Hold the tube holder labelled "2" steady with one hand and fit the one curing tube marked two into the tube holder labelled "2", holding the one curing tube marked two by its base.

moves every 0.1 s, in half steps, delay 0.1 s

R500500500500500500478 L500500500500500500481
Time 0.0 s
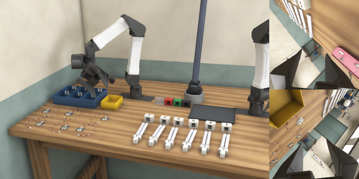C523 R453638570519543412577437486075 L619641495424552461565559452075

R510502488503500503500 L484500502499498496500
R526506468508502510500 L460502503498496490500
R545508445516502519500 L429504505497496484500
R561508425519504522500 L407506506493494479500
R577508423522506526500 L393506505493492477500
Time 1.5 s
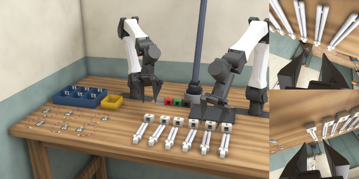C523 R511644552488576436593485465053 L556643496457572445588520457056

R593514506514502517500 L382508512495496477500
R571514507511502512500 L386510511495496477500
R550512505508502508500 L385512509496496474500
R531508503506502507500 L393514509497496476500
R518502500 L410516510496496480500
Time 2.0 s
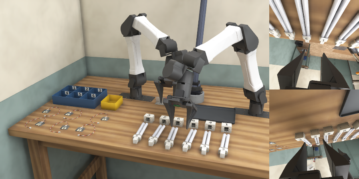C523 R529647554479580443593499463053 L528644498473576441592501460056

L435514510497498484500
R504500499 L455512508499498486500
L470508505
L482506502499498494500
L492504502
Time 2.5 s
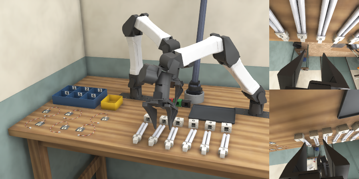C523 R530648554478580444593500463053 L515646499481577439592492461056

hold
hold
R502502498 L497504503500500500500
R496514491 L485514514501498506500
R492530481 L471526527503496514500
R485548470500502500500 L461546537506496517500
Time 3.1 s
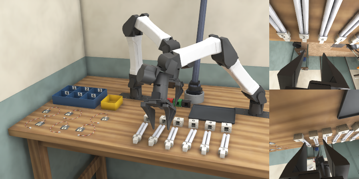C523 R530649553478580444593500463053 L513646500480577439592494462056

R482558465500504500500 L459558538506494517500
R483556469 L470560523503496512500
R489548478 L483556506
R493536487 L494546499500500502500
R496526493 L497536503
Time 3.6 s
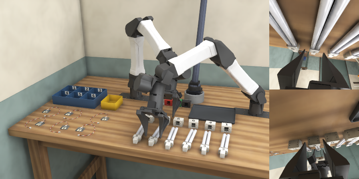C523 R527661546477579444592499461053 L506659505474576440594504465056

R495516497 L500526502
R496510499
L500514502
L502512502
hold
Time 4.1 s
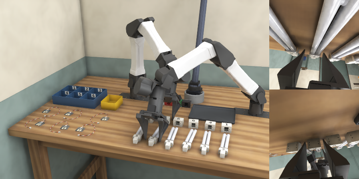C523 R527662545477579444592499461053 L506661505474575440594504465056

hold
L502504502500500502490
R498506502 L505500503501498504460
L507500503500498502460
R498506500502500500500 L506500499502498502468
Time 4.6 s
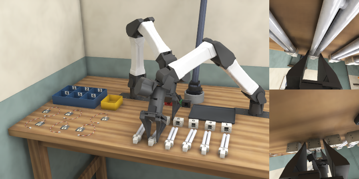C523 R527662545477579444592499461053 L506661506473575439594506465031

L504500499500500500500
R498504500
R493502487500500500500 L503498495
R490502475500500498500 L503496493502500498500
R493500477
hold
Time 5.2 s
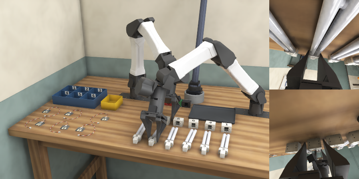C523 R525663543477579444592499461053 L507661505473575440594505466031

hold
R503498495500500500497
hold
R499500496
hold
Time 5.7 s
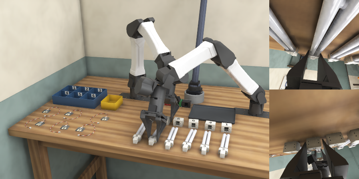C523 R525663542477580444592499461050 L507661505474575440594505465031

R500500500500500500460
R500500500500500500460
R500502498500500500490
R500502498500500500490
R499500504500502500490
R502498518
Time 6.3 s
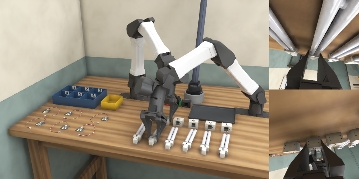C523 R525663542477579444592499461039 L507661505474575440594505465031

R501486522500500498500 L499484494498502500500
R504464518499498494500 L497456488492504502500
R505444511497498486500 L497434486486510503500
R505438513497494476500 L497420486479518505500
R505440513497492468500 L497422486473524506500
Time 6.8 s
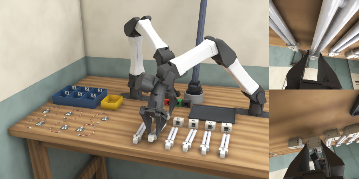C523 R526656546482580443592494462039 L506654504471572438592503461032

R504446509494492462500 L502436489469526507500
R504456509493492461500 L505452495469528507500
R503464512493490461500 L506466499470530505500
R503466512495490460500 L506470499470530505500
R503466512493492461500 L508470498471528506500
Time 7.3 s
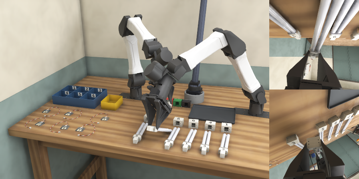C523 R527645548511579440588465469039 L507643502454556431581495442031

R503466512493492459500 L510468500469528507500
R501466512493490459500 L510466500469528507500
R502466510493490461500 L512466499469528507500
R504466507493492461500 L513466503469528507500
R504466509495492458500 L515468505468528505500
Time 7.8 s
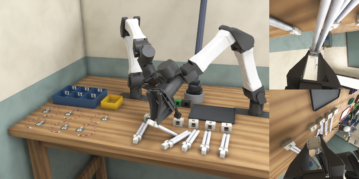C523 R527638551539569439574437476039 L510637502436537432566481428031

R502466510495492458500 L515470505468528505500
R502464510493492459500 L514472507468528505500
R503464512493492461500 L514472509469528507500
R503464512493490461500 L515470513469528507500
R503466512493490459500 L518472515468528505500
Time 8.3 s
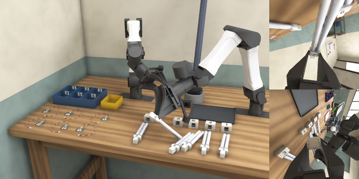C523 R528630553563549440550415483039 L513632504421518442550464421031

R500466510493492459500 L518472517466528505500
R498470511495492458500 L518470517467528507500
R498468511495492458500 L516468519469528507500
R499466513495490458500 L515468521469530507500
R497468513496490462500 L515470523467530507500
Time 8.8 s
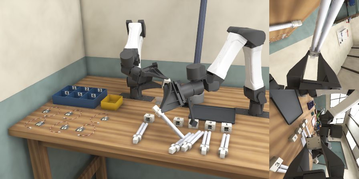C523 R528623555578523442520403490039 L517628508409504459533446423031

R496472511497492468500 L515472523467528507500
R496480509496494474500 L514472526467528507500
R498484509498496482500 L512472526467530507500
R499490506499496488500 L510472528467530507500
R499494504 L509472531469528507500
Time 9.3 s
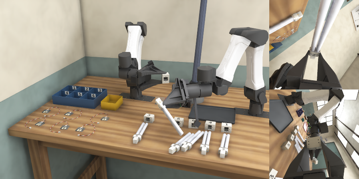C523 R527617557584503446499400493039 L520623514402492483517428433031

R498498502499498496500 L509474533467528507500
L511476532467528507500
L511476532467528507500
L509478533467528507500
L507480533467530507500
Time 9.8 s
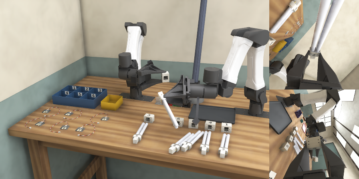C523 R527616557585501447497400494039 L522620522401488508507414450031

L507480533466530505500
L507482533466528505500
L505480534467528507500
L507478533465528508500
L507478533465528508500
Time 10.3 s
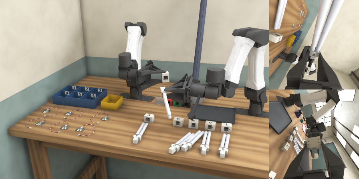C523 R527616557585501447497400494039 L523617530406490534500404473031

L507480531469526507500
L506482527473524506500
L504484520477518505500
L503486514482512504500
L502490510487508505500
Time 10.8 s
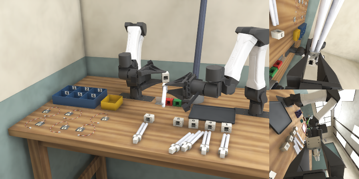C523 R527616557585501447497400494039 L525615536415497552499400493031

L501490506
L500490502495504503500
hold
hold
hold
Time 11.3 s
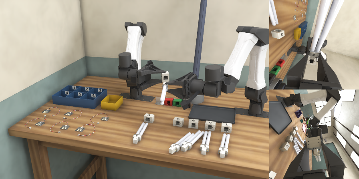C523 R527616557585501447497400494039 L525615537416499555500400497031

L503492505499496504500
L507492513499490504500
L513490513501486506500
L514488515501486506500
L513488513499484506500
L513486513499484506500
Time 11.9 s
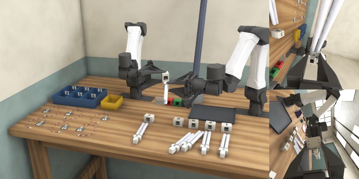C523 R527616557585501447497400494039 L526614539413497548501400496031

L513484513498484509500
L513484513500484510500
L514484515500484508500
L516484517500484508500
L514486517499488506500
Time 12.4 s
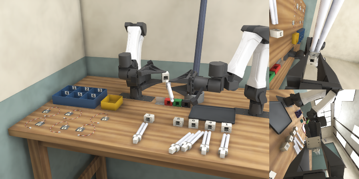C523 R527616557585501447497400494039 L529613542407494536505400495031

L512492518501492504500
L507494515
L505494513
L502496508
L501494506
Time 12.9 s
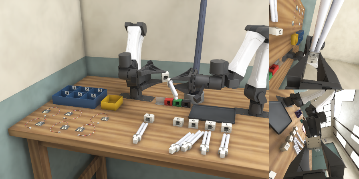C523 R527616557585501447497400494039 L531612546405492531507400495031

hold
hold
L502494502
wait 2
L497488505497498505500
L492484510
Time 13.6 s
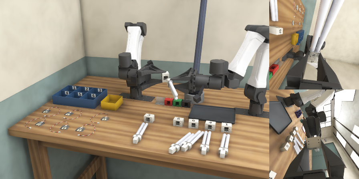C523 R527616557585501447497400494039 L531613546405492531507400495031

L492482510
L493482508497498503500
L495484503
L497486503
L498486500
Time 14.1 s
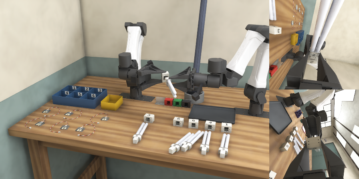C523 R527616557585501447497400494039 L529612548405492530507400496031

L498488500497500505500
L498488500
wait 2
L497490503
L495492505498498502500
L495492507
R500502500 L497492507
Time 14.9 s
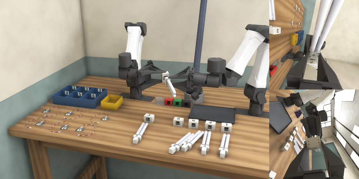C523 R527616557585501447497400494039 L529611549405492529507400496031

L499490506
R498500498502502500500 L500490510497502505500
R495500495500504500500 L500490516497504505500
R496500493500506500500 L501490524498508502500
R495498487500508500500 L501492534498512502500
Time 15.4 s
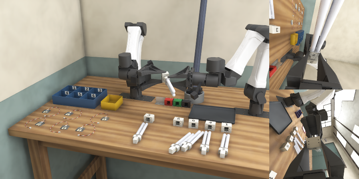C523 R527617557584501446497400494039 L528611551405492530507400496031

R492498483500510500500 L503492540498514502500
R490498482500512500500 L503492540
R492498481
hold
hold
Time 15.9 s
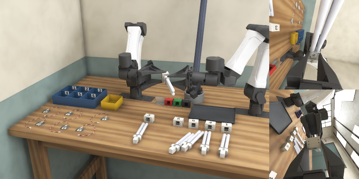C523 R527617557584501446497400493039 L528611553405492530507400496031

R488498472500516500500 L507490550499520504500
R481500461502522500500 L510488574501528506500
R474498448502532500500 L514488599501540506500
R467498434500540500500 L519488625497552505500
R458496421500550502500 L525488642495560505500
R449498409500558502500 L534488664495570505500
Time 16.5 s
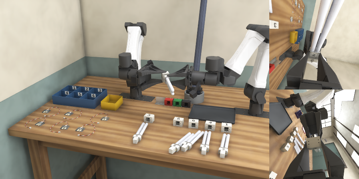C523 R527616557584501446496400493039 L528611556406491532507400494031

R441498398500564502500 L540488682493580506500
R432498388498570502500 L547490692493588506500
R430498386498572502500 L547490692493590506500
R431498390498570502500 L547490682493586506500
R442498402498562502500 L539494659493576506500
